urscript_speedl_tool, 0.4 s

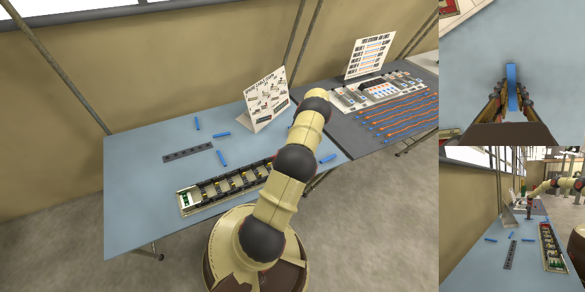R 499 892 764, 0 100 0, 96 0 28, 19. Base. Camera 1732, 0 81 59, 100 0 0

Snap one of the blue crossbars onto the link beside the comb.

speedl(in_tool([-0.001, -0.002, -0.005, 0.00, 0.00, 0.00]), a=5)
rq_move(236)
set_base([0.000, 0.000, 0.000])
